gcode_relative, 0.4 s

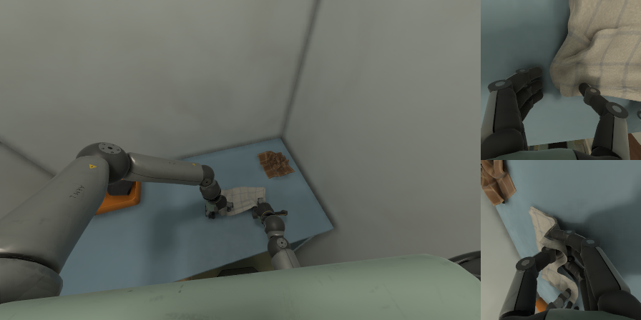R 460 -135 828, 66 5 -75, -75 -3 -66, 0, tips 0 -6 145, 23 -4 144, 0 10 150, -23 -4 144. L 453 57 821, 0 -9 -100, 5 -100 8, 59, tips 0 39 145, 23 -37 146, 0 -38 146, -23 -38 147. Base. Head -6 53. Camera 128 -7 1650, 60 -6 -80, -10 -100 0

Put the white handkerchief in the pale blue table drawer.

T1 G91 G1 X2.1 Y0.1 Z-2.2 A-0.6 B7.9 C-0.1 S0.0
T1 M100 (thumb) 0.0 -13.1 6.1
T1 M100 (index) 0.0 9.1 3.2
T1 M100 (middle) 0.0 10.5 2.9
T1 M100 (ring) 0.0 8.6 2.4
T2 G91 G1 X7.8 Y5.7 Z33.8 A1.8 B-0.2 C8.1 S59.3
